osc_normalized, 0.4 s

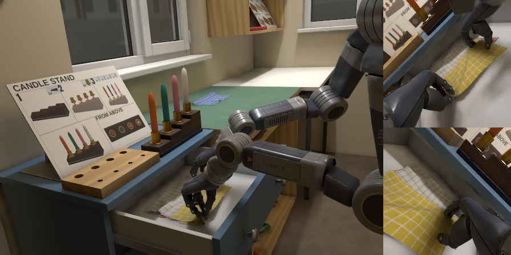R 554 -75 639, 2 0 -100, 99 11 2, 47, tips 15 16 125, 24 78 126, 6 78 125, -10 40 66, -21 40 59. L 484 117 657, 2 0 -100, -98 20 -2, 0, tips 15 -41 124, 27 -51 125, 4 -51 123, -10 -43 56, -22 -42 51. Base. Camera 151 787 1121, 44 -85 -29, -90 -44 -8

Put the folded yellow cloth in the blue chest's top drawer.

[0.000, 0.000, 0.000, 0.000, 0.000, 0.000, -0.01, 0.000, 0.000, 0.000, 0.000, 0.000, 0.000, 0.008, -0.002, -0.004, 0.000, 0.000, 0.000, 0.000, 0.000, 0.000, -0.052, 0.012, 0.043, 0.020, 0.080, 0.003, 1.00, 0.000, 0.000, 0.000, 0.000, 0.000, 0.000, 0.000, 0.000, 0.000, 0.000, 0.000, 0.000, 0.000, 0.000, 0.000, 0.000, 0.000, 0.000]
